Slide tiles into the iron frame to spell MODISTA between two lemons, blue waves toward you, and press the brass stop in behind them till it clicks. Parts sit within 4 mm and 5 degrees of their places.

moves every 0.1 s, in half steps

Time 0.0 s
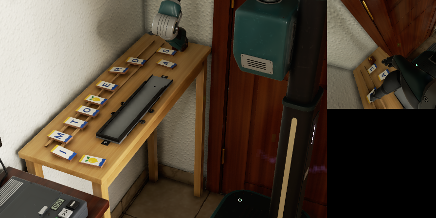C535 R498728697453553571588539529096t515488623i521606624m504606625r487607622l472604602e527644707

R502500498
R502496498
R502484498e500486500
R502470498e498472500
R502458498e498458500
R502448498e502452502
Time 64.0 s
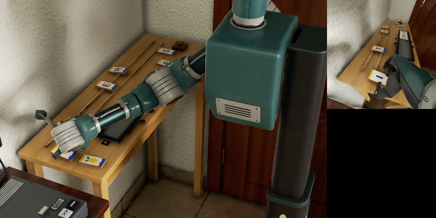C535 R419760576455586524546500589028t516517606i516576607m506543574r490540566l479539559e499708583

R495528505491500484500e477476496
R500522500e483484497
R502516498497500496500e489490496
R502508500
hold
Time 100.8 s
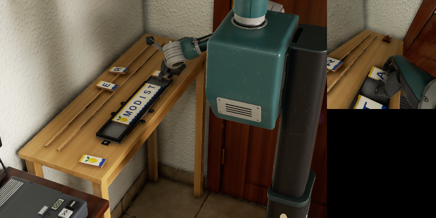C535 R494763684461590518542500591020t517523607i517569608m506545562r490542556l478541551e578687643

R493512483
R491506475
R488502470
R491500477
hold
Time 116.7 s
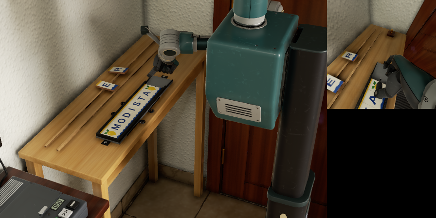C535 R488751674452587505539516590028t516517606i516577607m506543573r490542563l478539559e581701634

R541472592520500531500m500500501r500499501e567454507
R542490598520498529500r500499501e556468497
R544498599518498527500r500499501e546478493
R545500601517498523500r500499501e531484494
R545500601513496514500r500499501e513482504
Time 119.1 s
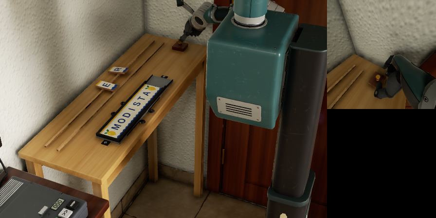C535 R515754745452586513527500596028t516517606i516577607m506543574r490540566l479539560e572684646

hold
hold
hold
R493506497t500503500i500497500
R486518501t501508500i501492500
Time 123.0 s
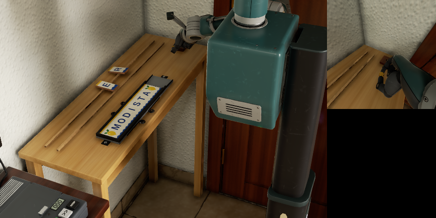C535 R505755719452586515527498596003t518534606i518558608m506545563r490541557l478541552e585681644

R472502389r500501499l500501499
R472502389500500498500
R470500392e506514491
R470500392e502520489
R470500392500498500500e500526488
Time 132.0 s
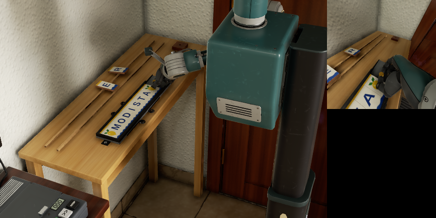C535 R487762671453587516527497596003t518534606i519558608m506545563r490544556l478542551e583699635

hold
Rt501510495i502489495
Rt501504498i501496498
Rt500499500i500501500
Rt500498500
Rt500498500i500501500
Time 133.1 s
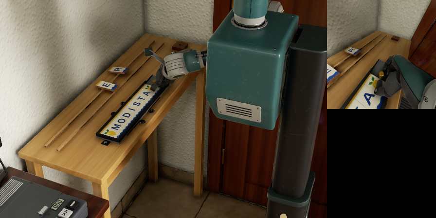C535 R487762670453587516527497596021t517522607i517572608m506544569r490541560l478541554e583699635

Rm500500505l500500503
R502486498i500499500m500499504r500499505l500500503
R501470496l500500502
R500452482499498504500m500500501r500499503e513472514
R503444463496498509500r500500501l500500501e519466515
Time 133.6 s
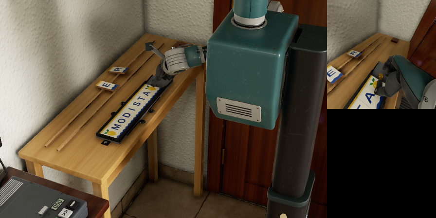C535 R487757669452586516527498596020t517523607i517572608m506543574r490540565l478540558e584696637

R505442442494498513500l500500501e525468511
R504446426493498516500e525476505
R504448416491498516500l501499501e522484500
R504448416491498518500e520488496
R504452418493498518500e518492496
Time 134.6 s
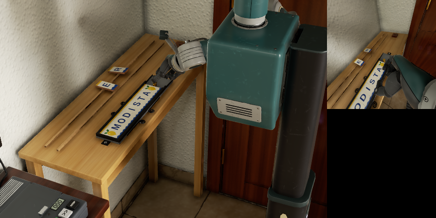C535 R488734637433574506524514596020t517523607i517571608m506544574r490540566l479539560e591692636

R499498496
hold
hold
hold
hold
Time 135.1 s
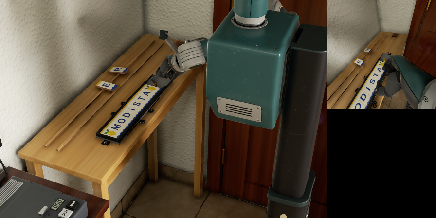C535 R488734637433574506524514596020t517523607i517571608m506544574r490540566l479539560e591692636

hold
hold
hold
hold
hold
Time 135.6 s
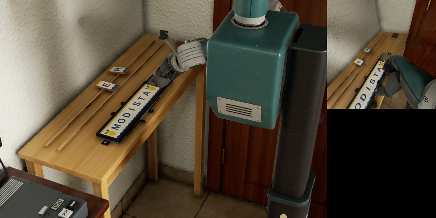C535 R488734637433574506524514596020t517523607i517571608m506544574r490540566l479539560e591692636

done
